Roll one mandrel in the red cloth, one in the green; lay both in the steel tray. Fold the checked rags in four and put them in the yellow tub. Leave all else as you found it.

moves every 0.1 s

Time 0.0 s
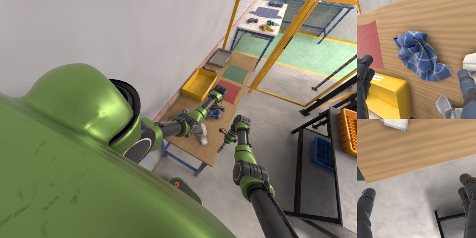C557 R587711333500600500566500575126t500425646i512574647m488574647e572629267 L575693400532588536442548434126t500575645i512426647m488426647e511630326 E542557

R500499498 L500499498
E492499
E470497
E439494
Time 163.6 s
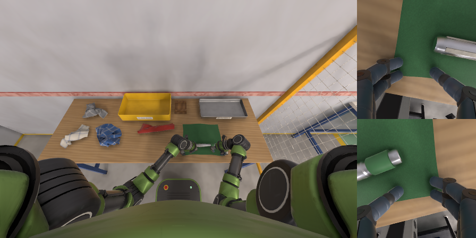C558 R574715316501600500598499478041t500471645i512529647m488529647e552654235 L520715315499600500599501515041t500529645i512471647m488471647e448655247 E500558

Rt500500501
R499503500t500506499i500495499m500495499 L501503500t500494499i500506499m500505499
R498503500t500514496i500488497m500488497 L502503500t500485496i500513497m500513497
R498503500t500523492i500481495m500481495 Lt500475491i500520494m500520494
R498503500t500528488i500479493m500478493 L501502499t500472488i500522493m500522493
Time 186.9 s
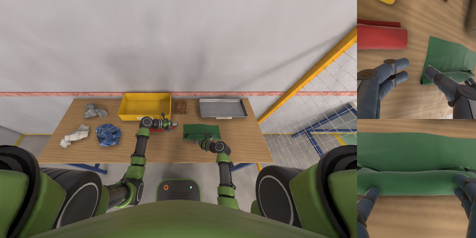C558 R548711339500577564599493509119t500432645i512567647m488568647e554651221 L492695355541587526589455509024t500521645i512480647m488480646e448655253 E500558

R499497508
R499497507m500499500
R500497507
R500497508
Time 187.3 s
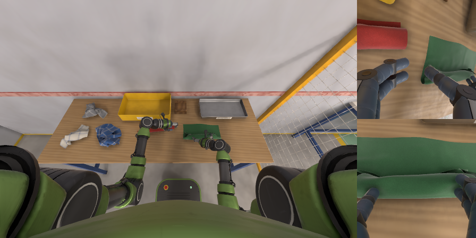C558 R547709342500577564599493509119t500432645i512567647m488567646e555652223 L492695355541587526589455509024t500521645i512480647m488480646e448655253 E500558

R500498508
R500498508
R500498508
R500498509
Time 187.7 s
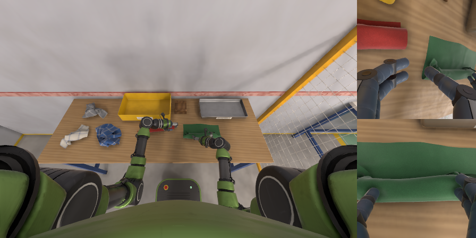C558 R547709345500577564599493509119t500432645i512567647m488567646e555653226 L492695355541587526589455509024t500521645i512480647m488480646e448655253 E500558

R500499509
R500500509
R500499507
R500500504
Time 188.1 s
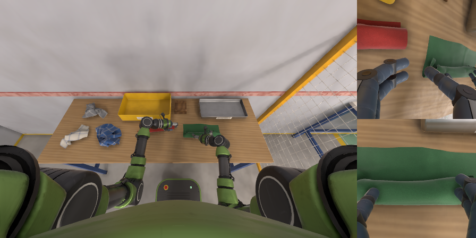C558 R547708348500577564599493509119t500432645i512567647m488567646e556653229 L492695355541587526589455509024t500521645i512480647m488480646e448655253 E500558

hold
R500501500m500499501
hold
Rt500501501
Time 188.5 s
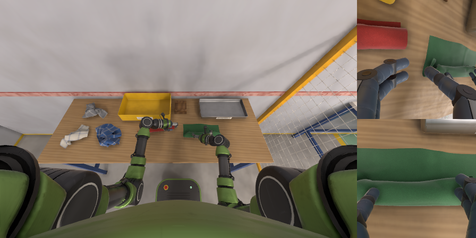C558 R547708349500577564599493509119t500432645i512567647m488568647e556653229 L492695355541587526589455509024t500521645i512480647m488480646e448655253 E500558

hold
hold
hold
R501498498t500502500i500499500m500498500
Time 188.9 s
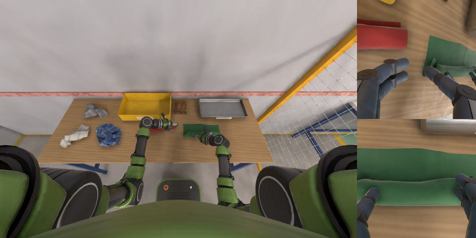C558 R547708349500577564599492509118t500432646i512567647m488568647e556653229 L492695355541587526589455509024t500521645i512480647m488480646e448655253 E500558

R501494498t500506501i500496501m500495501
R500492496t500510502i500493502m500492502
R500493493t500498499i500501499m500501499
R500496485i500503499m500504499
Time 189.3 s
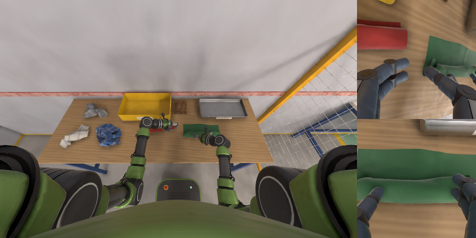C558 R547706347500577564599493509110t500437647i512564648m488563647e555653228 L492695355541587526589455509024t500521645i512480647m488480646e448655252 E500558

R500499480
R500504482
R500507489
R500510495t500499500
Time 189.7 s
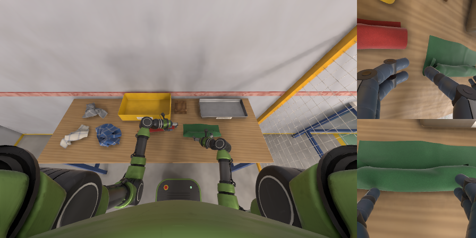C558 R548708342500577564599493509117t500433645i512567647m488567647e555652223 L492695355541587526589455509024t500521645i512480647m488480646e448655253 E500558

R500510499
R500509502
R499506505
R499502507
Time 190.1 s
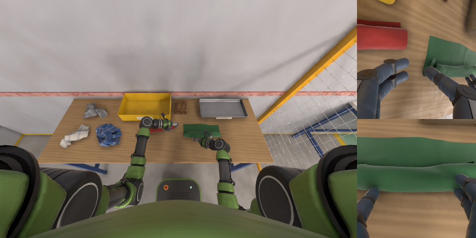C558 R547711343500577564599493509118t500432645i512567647m488567647e555652224 L492695355541587526589455509024t500521645i512480647m488480646e448655252 E500558

R500499508
R500497507
R500497507
R500497507
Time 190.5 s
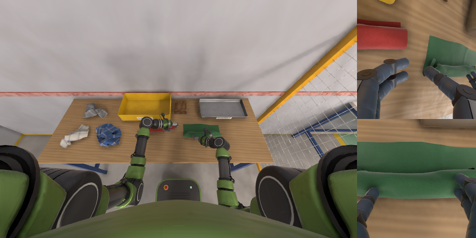C558 R547710346500577564599493509118t500432645i512567647m488567647e555653227 L492695355541587526589455509024t500521645i512480647m488480646e448655252 E500558

R500497507
R500497508
R500497508
R500497509
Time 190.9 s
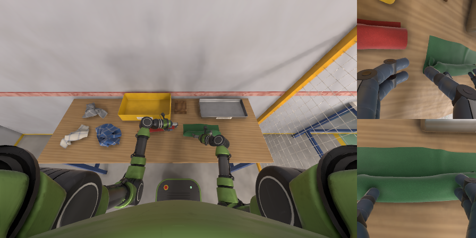C558 R547709349500577564599493509118t500432645i512567647m488567647e556653230 L492695355541587526589455509024t500521645i512480647m488480646e448655253 E500558

R500498508m500499500
R500498508
R500498508
R500499509
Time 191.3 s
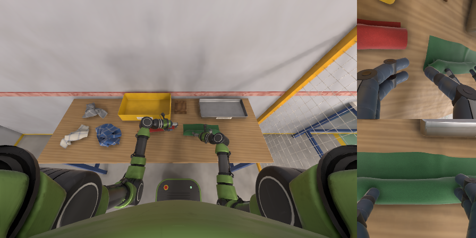C558 R547709352500577564599493509118t500432645i512567647m488567646e556654232 L492695355541587526589455509024t500521645i512480647m488480646e448655253 E500558

R500499508
R500499506
hold
hold
